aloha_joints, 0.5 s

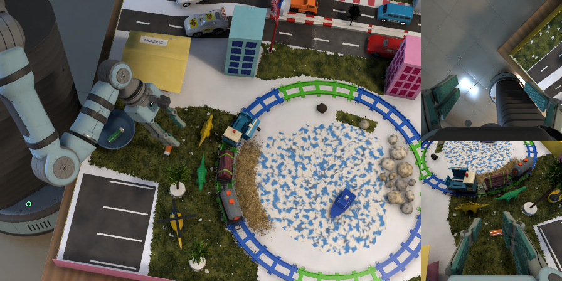R joints -15 47 130 7 -99 -99, 305 -454 71, 32 -54 -78, -86 -50 -1, 42. L joints 70 0 46 0 -115 0, 552 212 184, 0 0 -100, 0 -100 0, 120. Torso joints 321. Camera -81 -1031 1653, 26 29 -92, 81 -58 4
[1.215, -0.001, 0.795, -0.001, -2.011, 0.000, 1.00, -0.264, 0.823, 2.276, 0.122, -1.732, -1.725, 0.35, 0.321]

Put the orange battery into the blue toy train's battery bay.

[1.212, 0.000, 0.802, -0.001, -2.014, -0.001, 1.00, -0.267, 0.828, 2.278, 0.127, -1.730, -1.719, 0.35, 0.326]
